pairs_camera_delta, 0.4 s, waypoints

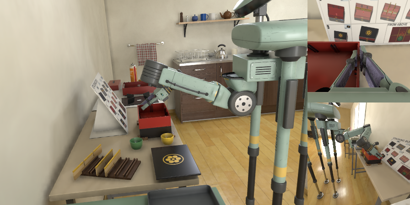R -53 24 1347, -77 64 9, -10 -26 96, 5. Base. Camera 1290, -7 -96 -28

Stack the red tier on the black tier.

position x=+1 y=+1 z=+2 rotation rx=-0.9 ry=+0.0 rz=+0.1 grip=-5 | base forward=+0 left=+0 turn_left=+0.0
